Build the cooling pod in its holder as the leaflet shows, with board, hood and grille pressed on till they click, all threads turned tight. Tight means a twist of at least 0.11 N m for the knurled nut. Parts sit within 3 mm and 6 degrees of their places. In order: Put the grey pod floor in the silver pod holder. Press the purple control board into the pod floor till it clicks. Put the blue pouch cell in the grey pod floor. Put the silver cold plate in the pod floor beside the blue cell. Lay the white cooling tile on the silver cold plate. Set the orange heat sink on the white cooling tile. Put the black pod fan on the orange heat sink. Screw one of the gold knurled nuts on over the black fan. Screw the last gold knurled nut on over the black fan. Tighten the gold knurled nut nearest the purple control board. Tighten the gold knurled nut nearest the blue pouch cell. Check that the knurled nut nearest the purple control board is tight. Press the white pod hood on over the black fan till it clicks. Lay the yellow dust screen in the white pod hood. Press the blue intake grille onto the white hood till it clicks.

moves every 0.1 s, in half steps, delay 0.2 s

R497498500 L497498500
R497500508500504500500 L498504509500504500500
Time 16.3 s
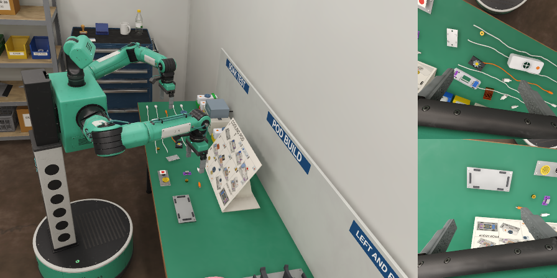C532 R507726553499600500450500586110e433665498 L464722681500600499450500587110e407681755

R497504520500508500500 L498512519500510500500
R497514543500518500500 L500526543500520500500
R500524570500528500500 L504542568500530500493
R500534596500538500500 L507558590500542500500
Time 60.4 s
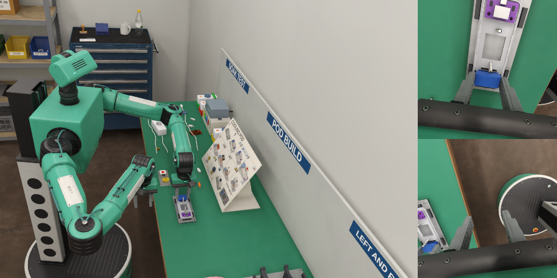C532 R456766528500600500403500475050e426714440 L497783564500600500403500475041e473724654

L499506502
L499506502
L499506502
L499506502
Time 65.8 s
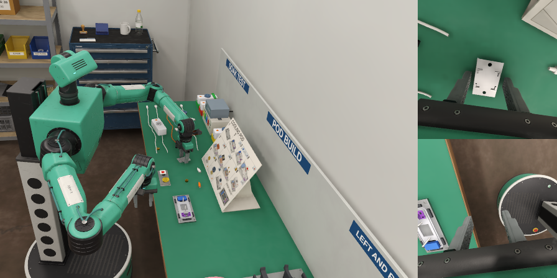C532 R456765528500600500403500475050e426715440 L495789647499600499549500413054e440726723

hold
hold
hold
L497498500500500500493
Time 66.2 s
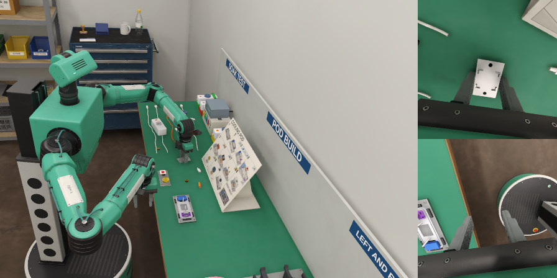C532 R456765528500600500403500475050e426715440 L495789646500600500549500413041e440726723

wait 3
L498486499500502500500
L499468492500506500500
L502442471498516499500
L502426444500530500500
L505426411500548500500
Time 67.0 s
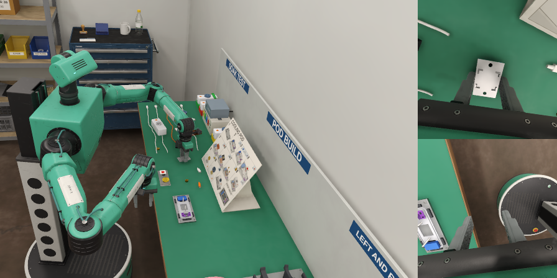C532 R456765528500600500403500475050e426715440 L495786646500600500547500412041e441725722

L507442385500562500500
L506466366500572500500
L505486361500576500500e573492390
L505496361500578500500
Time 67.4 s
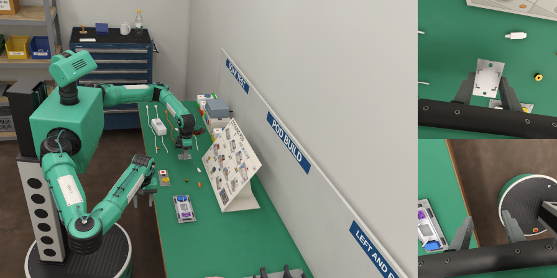C532 R456765528500600500403500475050e426715440 L496772629500600500516500401041e452721712

L508496358498578499500
L507500362498576499500
L507498362498578499500
L506498359500580500500
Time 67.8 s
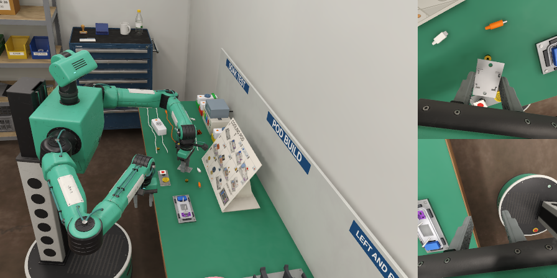C532 R456766528500600500403500475050e426714440 L498770599500600500460500408041e466720687

L507498362500576500500
L506502376497568500500
L506506396497558500500
L503520430498540499500
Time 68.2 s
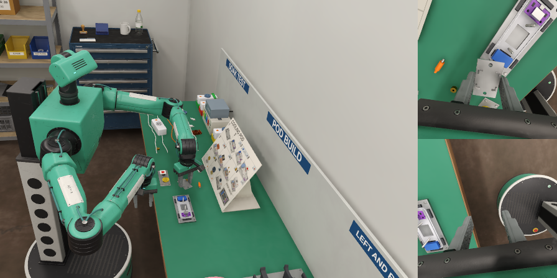C532 R456766528500600500403500475050e426714440 L499770569499600501417500444041e473718659

L501530458498526499500
L502522484498512499500
hold
L498500503
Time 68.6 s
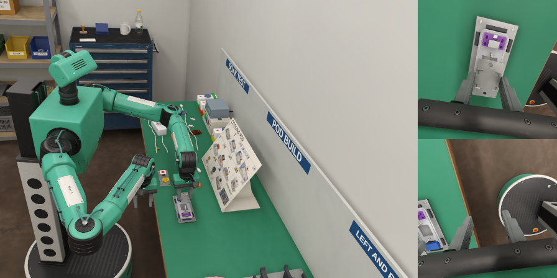C532 R456766528500600500403500475050e426714440 L500774552499600500404500474041e473719642

hold
hold
hold
hold
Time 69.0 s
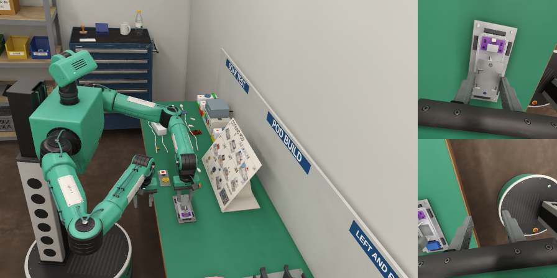C532 R456766528500600500403500475050e426714440 L500776551500600500403500475041e473719641

hold
L499496504
hold
L498498503
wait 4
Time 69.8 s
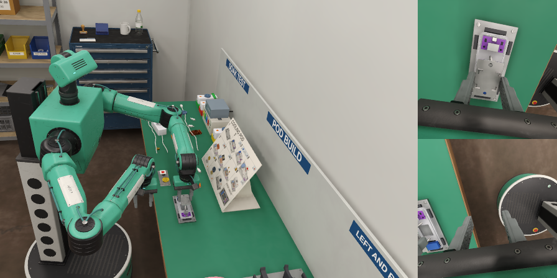C532 R456766528500600500403500475050e426714440 L500776551500600500403500475041e473719641

L497500500498502499500
L497502500
L496504502
L498506503
L499508502
L499508502
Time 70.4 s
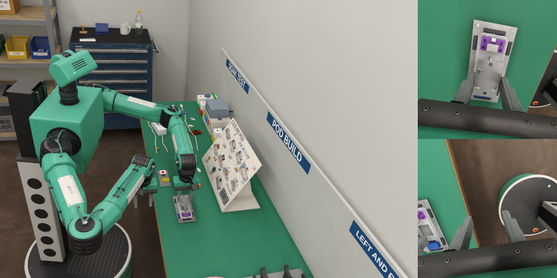C532 R456766528500600500403500475050e426714440 L500776551500600499403500476041e473720642

L499508502
L499508502
L499508502
L497508500
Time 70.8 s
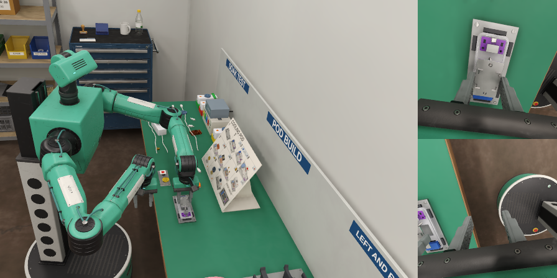C532 R456766528500600500403500475050e426714440 L500779551500600499403500476041e473721642

L496508502
L496508502
L498508503
L499508502
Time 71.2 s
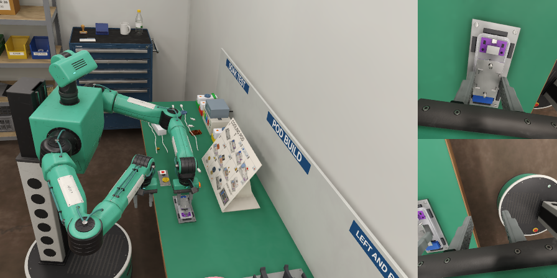C532 R456766528500600500403500475050e426714440 L500781551500600499403500476041e473722642

L499508502
L497508500
L499508502
L499506502
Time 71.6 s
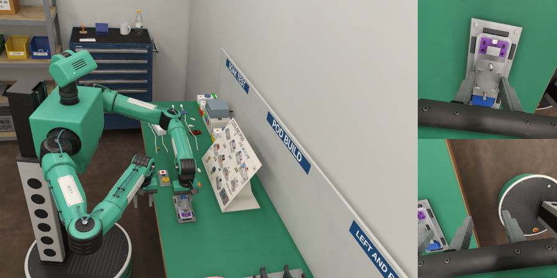C532 R456766528500600500403500475050e426714440 L500783551500600499403500476041e472723641

L498506503
L498506503
L499506502
L499504502
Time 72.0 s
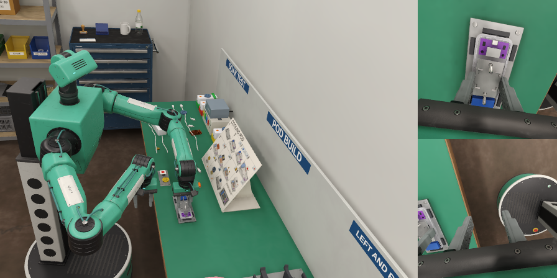C532 R456766528500600500403500475050e426714440 L500785551500600499403500476041e472724641

L499508502
hold
L499498502
hold
hold
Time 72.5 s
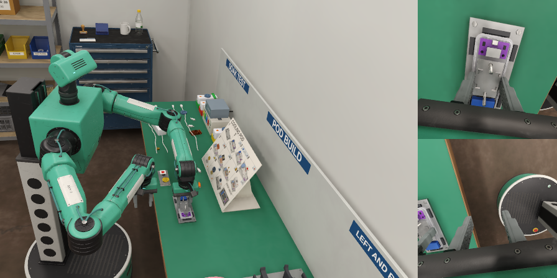C532 R456765528501600500403500475050e426714440 L500786551500600499403500476041e472725641

hold
hold
hold
L499498502500500500514
hold
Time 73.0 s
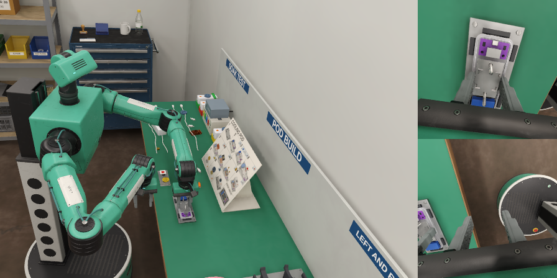C532 R456766528500600500403500475050e426714440 L500786551500600499403500476041e472725641

hold
hold
L498494503
L496474509500502500500
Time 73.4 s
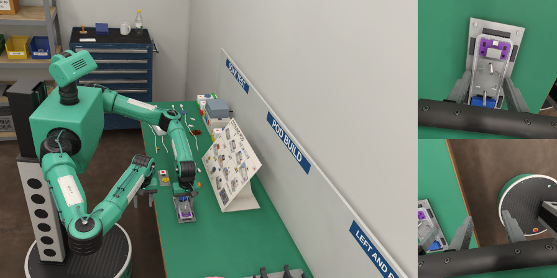C532 R456766528500600500403500475050e426714440 L500786551500600499403500476055e472725641

L494456521500504500500
L489454544498510499500
R499498504 L486466572500516500500
R501500516 L483480602500522500500
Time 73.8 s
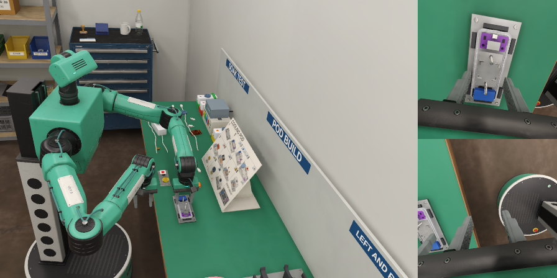C532 R456766528500600500403500475050e426714440 L499780554500600499402500478055e473722643

R503502532 L478492624500528500500
R507506560 L479500637499530502500
R511508584 L482500639500532503500
R517512611 L485500642502532501500
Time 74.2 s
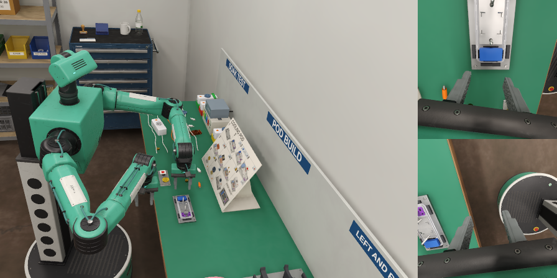C532 R457766532500600500403500475050e429715442 L496777576501600499400501495055e472720664

R519514627 L488500642502532501500
R518514635e600520623 L492500640502530501500
R518514635500498500500e587514627 L495500639502530501503
R520514636 L498500642500532500500
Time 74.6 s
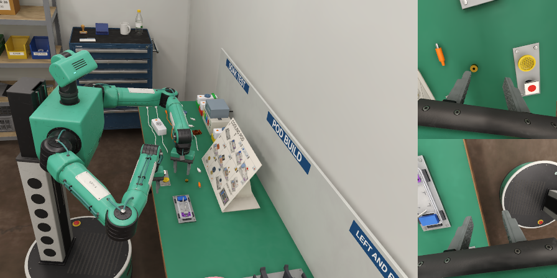C532 R461769556500600500403500475050e449720461 L494777605500600499402501518055e464718692

R520514636 L501500641500532500500
R521514634 L506500638502530501500
R519516630 L508500634502530501500
R519514617 L512500637502532501500
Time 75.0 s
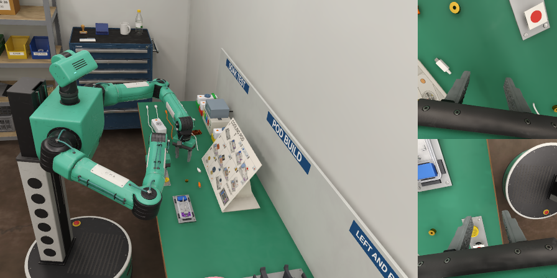C532 R465772585500600499403500474050e465723489 L494777635501600499408501540058e450716715

R515510596 L513498635500532500503
R510506566 L517498636500532500500e435484549
R505504536 L520498633500532500500
R503502512 L524498631503532500500
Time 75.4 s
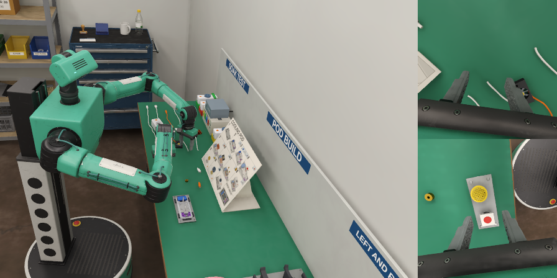C532 R469775608500600499403500474050e471726514 L497778665500600498420501560061e433714731

R500500503 L525500632503532500500
L528498632500530500500
L531498631500530500500
L529498617501528498500
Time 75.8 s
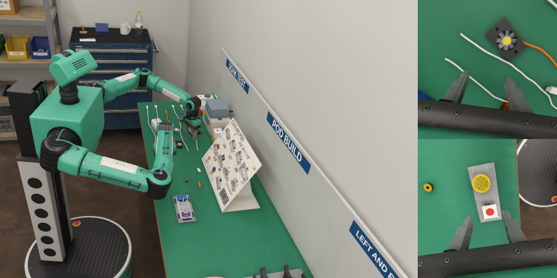C532 R469776612500600499403500474050e471726519 L502778693500600499436501577061e421712738

L524500594503524500500
L517506563503516500500
L511514538501510498500
L505510516e511498496
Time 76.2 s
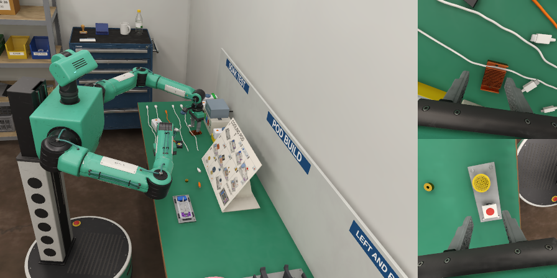C532 R469776612500600500403500474050e471726519 L508778717500600499451501587061e417712740

L499502504500502500500
hold
hold
hold
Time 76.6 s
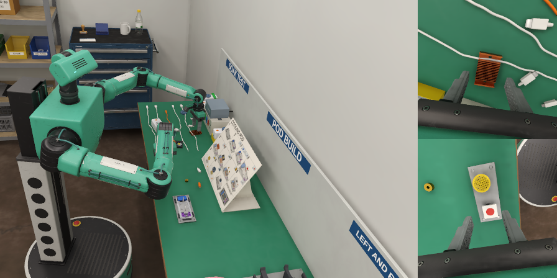C532 R469776612500600500403500474050e471726519 L509780721500600499454501589061e418711740

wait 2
R498498496 L498496496
L499496492
R498498496
R498498496
hold
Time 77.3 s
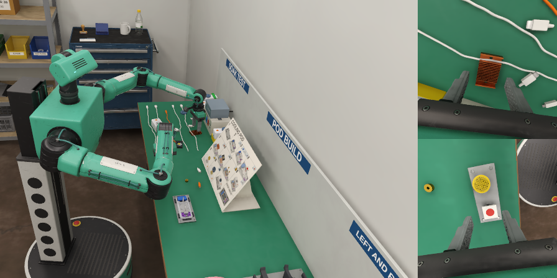C532 R469776611500600500403500474050e471726518 L509780720500600499454501589061e418711740

hold
R491504508500500500497 L496502502501502498500
R486512515500500500495 L495508504503504500496
R489524512 L494516501
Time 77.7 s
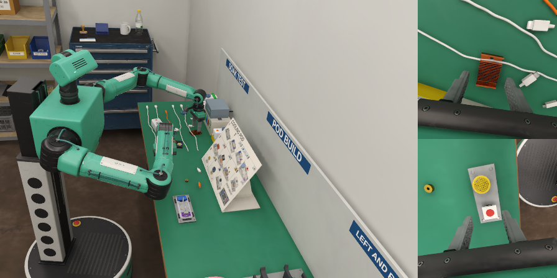C532 R469776611500600500403500474050e471726518 L509780720500600499454501589061e418711740

R495532504 L497524498
R498538499 L497528498
R498536499501500498495 L498528499500500500495
R497526498 L498520499
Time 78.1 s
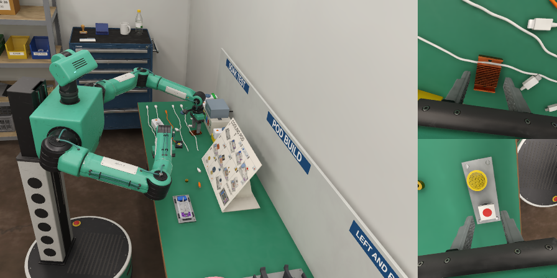C532 R468782614500600499403500474045e471729520 L509785720500600500455500589057e418712740

R498516499 L497512498
R498508499
hold
hold
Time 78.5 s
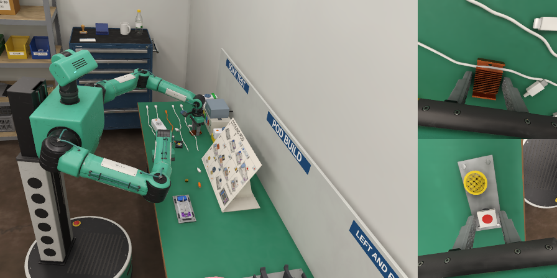C532 R468787614501600500403501474040e470732520 L509789720500600500455500589052e419714740

R498498496500500500486 L498498499500500500485
hold
R498498499
hold
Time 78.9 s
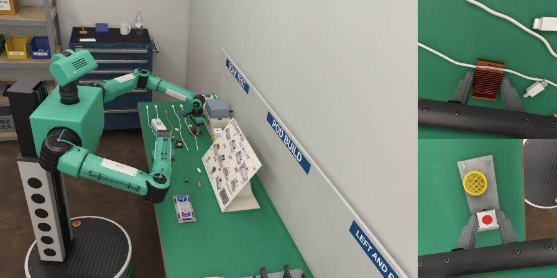C532 R468787613501600500403501474029e470732520 L509789720500600500455500589041e418714740

hold
R498498499500500500496 L500496497500500500493
L500496497500500500504
hold
hold
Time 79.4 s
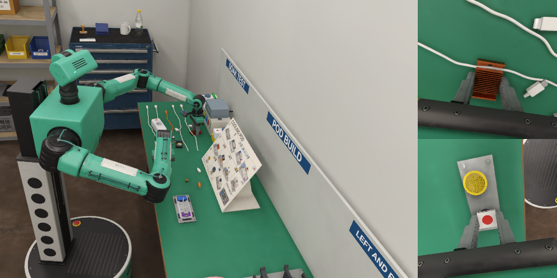C532 R468787614501600500403500474029e470732520 L509789720500600500455500589041e419714740

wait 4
L497496500
hold
hold
hold
R504484485
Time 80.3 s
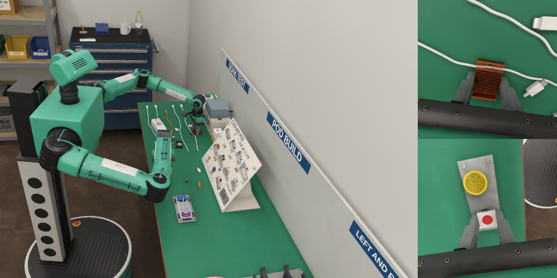C532 R468787614501600500403500474029e470732520 L509789721500600500455500589041e419714740

R511468473e505476476
R523444450
R534430428
R545436404
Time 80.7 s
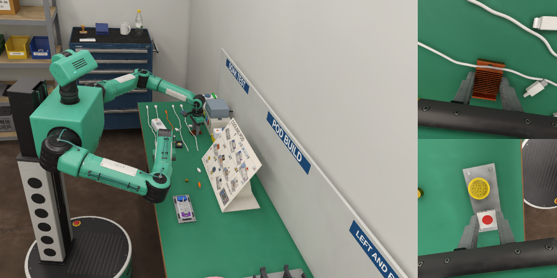C532 R469783610501600500403501474029e470730518 L509789721500600500455500589041e419714740

R555454388
R558476381
R559492379
R558500381500500500500
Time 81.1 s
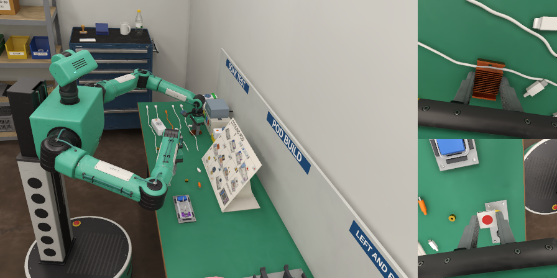C532 R480772590501600500403501474029e469723500 L509789720500600500455500589041e419714740

R557498385e463486417
R551498393e464486428
R542502411e472492448
R531516436
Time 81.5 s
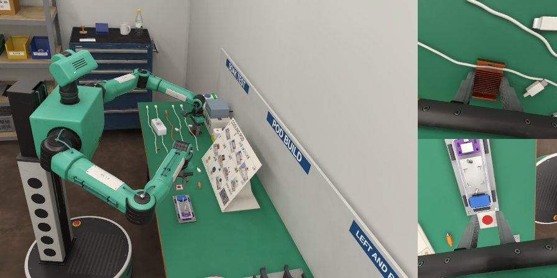C532 R493771565500600500403500474029e461720479 L509789721500600500455500589041e418714740

R520530457
R507544480 L498498499
R502550491
R500542497
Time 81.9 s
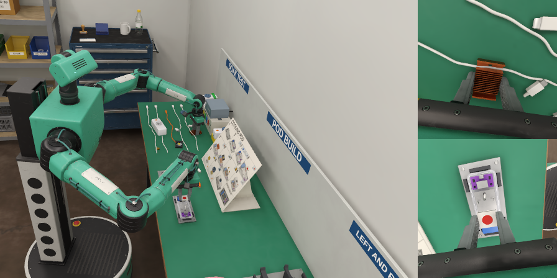C532 R499776553500600500403500474029e456720470 L509789721500600500455500589041e418714740

R498526499
R497510500
hold
hold
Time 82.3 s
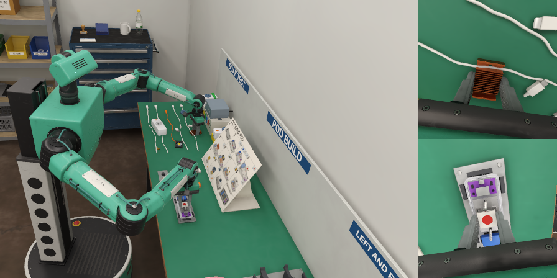C532 R500784553500600500403500474029e455725470 L509789721500600500455500589041e418714740

hold
R497500498
R497502498
R498502499500502500500
R498502499
R498504499
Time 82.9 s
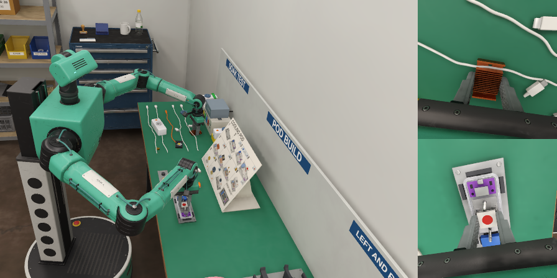C532 R499784553500600500403500474029e455725470 L509789721500600500455500589041e418714740

R497504498
R498506499
R498506499
R498506499
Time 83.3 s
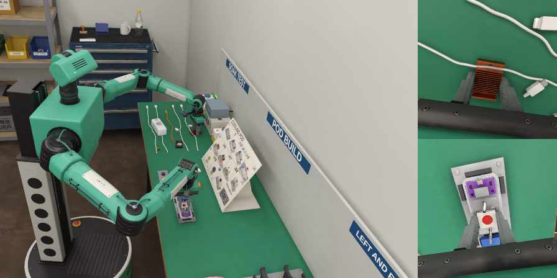C532 R499785553500600500403500475029e455726470 L509789721500600500455500589041e418714740

R498510499
hold
R498498499
hold
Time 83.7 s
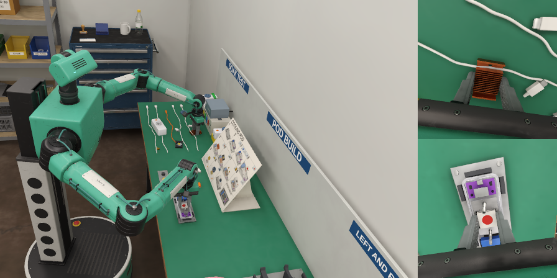C532 R499786553501600499403500475029e455726471 L509789721500600500455500589041e419714740

hold
hold
hold
hold
R500500497500500500514
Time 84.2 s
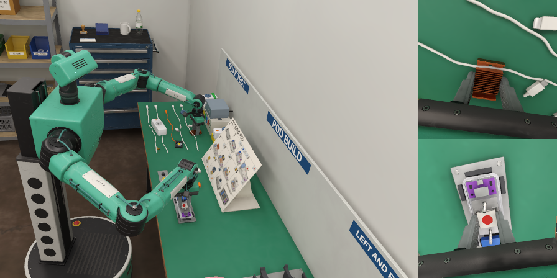C532 R499786553500600500403500475029e455726471 L509789721500600500455500589041e419714740

hold
hold
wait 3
R497492500 L497490498
R496482499 L498480496
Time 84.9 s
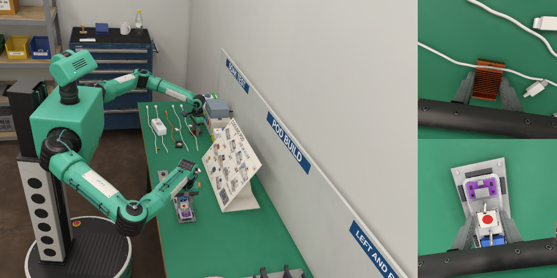C532 R499786553500600500403500475043e455726471 L509789721500600500455500589041e419714740

R494464495 L498460486500498500500
R486442485 L497434465500492500500
R474428468 L496420436500486500500
R457424445 L491426406500478500500
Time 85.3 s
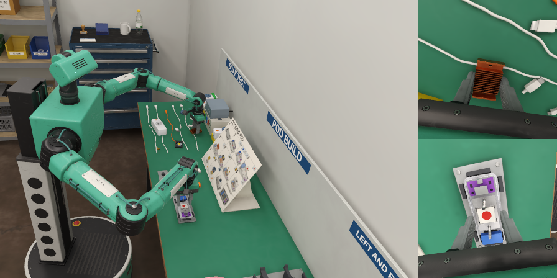C532 R499781553500600500403500475043e455724470 L509784719500600499454500589041e418713740

R439436421500500500503 L491446380500474500500
R426458406e424472415 L492470366500470500500e547494478
R416480396500500500503 L492486358500468500500
R414492392 L492494358500468500500
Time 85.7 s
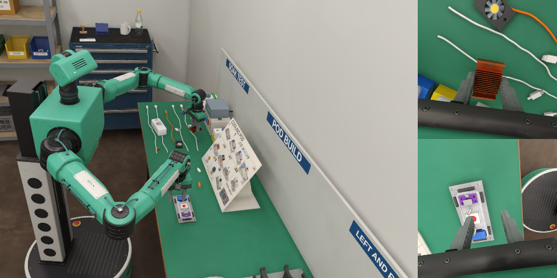C532 R489767540501600500403501475046e448718459 L507771698500600500440500580041e421710739

R412498391499500502503 L491498360500468500500
R414500392 L491498360500468500500
R417500397 L490498357498466499500e576504437
R428500410e381478452 L489498359498466499500
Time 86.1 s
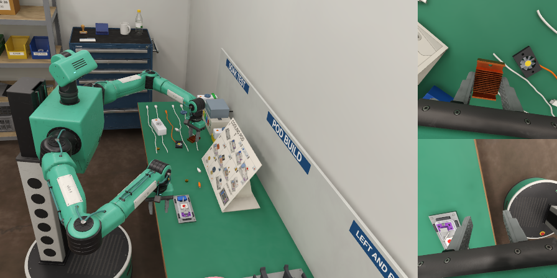C532 R471765517501600499403501475052e425714440 L506770668500600500423500564041e433711731

R443500429 L491498360498468499500
R464498455 L492498361500468500500
R478500476500500500503 L492502358500466500500
R492498491 L492498361498466499500
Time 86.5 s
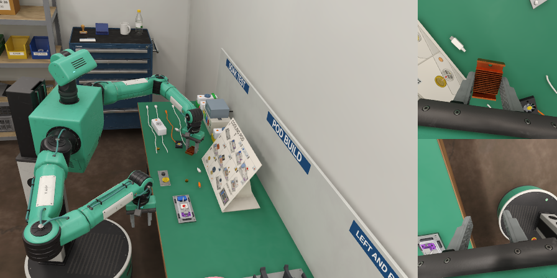C532 R458765499501600499403501475052e399710429 L504770637500600500410500544041e449711717

L491498360498468499500
L491496360498468499500
L491498360498468499500
L491498360498468499500
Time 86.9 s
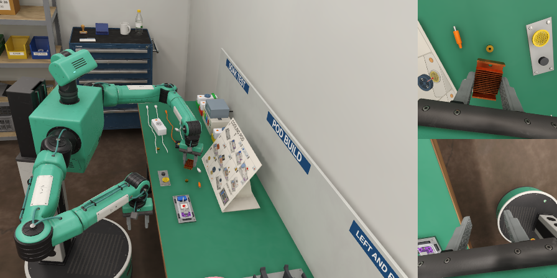C532 R456765497501600500403501475055e394708427 L503770607499600500402499521041e463713696

L491498360501466498500
L492496361501466498500
L492498368498470499500
L491502383497474498500
